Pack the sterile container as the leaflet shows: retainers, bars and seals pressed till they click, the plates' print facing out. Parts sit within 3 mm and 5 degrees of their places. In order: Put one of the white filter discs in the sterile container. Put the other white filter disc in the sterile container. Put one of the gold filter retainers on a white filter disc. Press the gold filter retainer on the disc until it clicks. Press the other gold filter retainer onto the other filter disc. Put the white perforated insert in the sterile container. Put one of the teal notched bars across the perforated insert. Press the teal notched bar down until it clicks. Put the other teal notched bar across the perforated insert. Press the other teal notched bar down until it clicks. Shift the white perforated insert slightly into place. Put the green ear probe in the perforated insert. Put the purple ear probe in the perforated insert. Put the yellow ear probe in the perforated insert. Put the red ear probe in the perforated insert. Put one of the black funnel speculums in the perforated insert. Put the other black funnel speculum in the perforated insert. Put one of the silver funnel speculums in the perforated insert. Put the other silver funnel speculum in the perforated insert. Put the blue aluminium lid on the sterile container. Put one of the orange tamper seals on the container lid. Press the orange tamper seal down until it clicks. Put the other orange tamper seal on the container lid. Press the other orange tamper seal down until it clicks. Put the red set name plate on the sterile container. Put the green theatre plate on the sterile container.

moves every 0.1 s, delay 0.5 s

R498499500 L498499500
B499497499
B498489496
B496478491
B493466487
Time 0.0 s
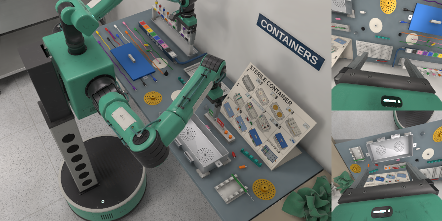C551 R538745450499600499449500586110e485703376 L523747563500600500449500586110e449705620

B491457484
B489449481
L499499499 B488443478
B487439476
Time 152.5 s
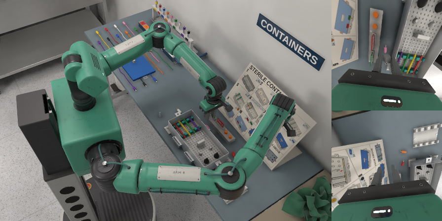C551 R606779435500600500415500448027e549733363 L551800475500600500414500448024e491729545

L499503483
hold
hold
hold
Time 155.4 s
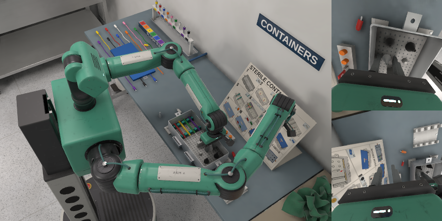C551 R607779435500600500415500448027e549733363 L551815444500600500414500448034e503738522

L474475524e486482530
L465487531e482486537
L461495535500500500500
L461499535
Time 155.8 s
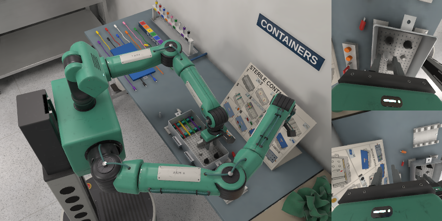C551 R607779435500600500415500448027e549733363 L551809444500600500414500448034e503735522

L461500535
L461500535
L461500535
L461500535501499500500
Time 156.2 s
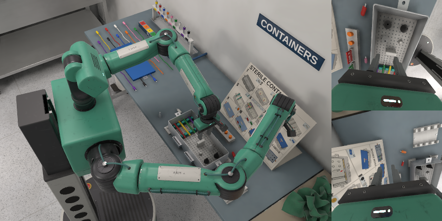C551 R606779435500600500415500448027e549733363 L541799453500600500414500448041e497727534

L460500535e466497535
L460500535e463497534
L461500534
L462502533
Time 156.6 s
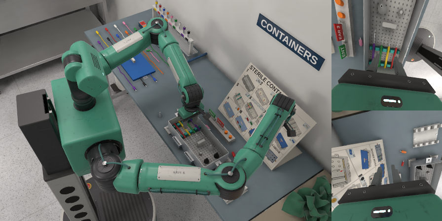C551 R607779435500600500415500448027e549733363 L525799468500600500414500448041e486726552

L464511532
L469521528
L480527517
L491526507e495513505
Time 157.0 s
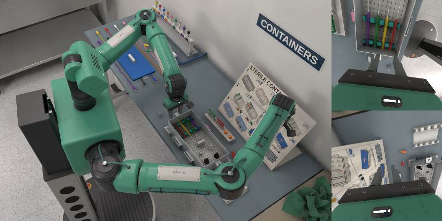C551 R606779435500600500415500448027e549733363 L508799483501600500415501448041e472724567

L497516502
L499505500500499500500
hold
hold
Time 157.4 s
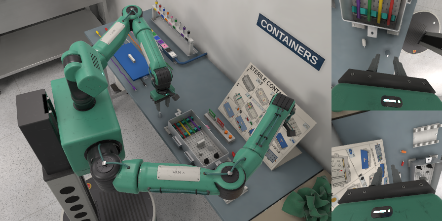C551 R606779435500600500415500448027e549733363 L494804497501600500415501448041e455729579

L499506498
L499513498
L499517498
L499517499
